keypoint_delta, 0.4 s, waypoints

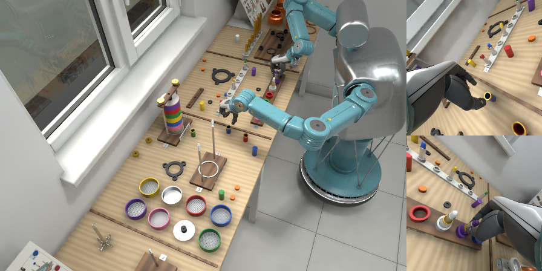R 314 1108 1324, 0 100 0, -76 0 65, 1, tips 15 37 123, 16 59 125, 6 45 64. L 55 1084 1008, 0 100 0, 65 0 -76, 25, tips 15 -19 125, 15 -75 125, 7 -43 74. Base. Camera 1177, -4 76 64, 100 5 0

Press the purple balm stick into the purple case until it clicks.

R499516501498500503505500497t507544471i511451465m500501499 L498501500505500498498500504t500500499i500500500m500500500 B500500500
